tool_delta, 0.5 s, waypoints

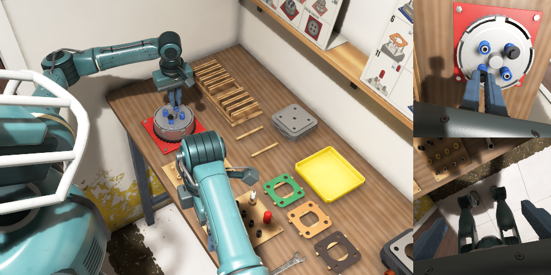R -9 759 454, 0 100 0, 32 0 -95, 110. L -101 948 983, 1 100 0, -92 1 -40, 9. Base. Camera 1047, 0 75 66, 100 0 0

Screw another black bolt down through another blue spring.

R500499500 L500501502499500633491 B500500500
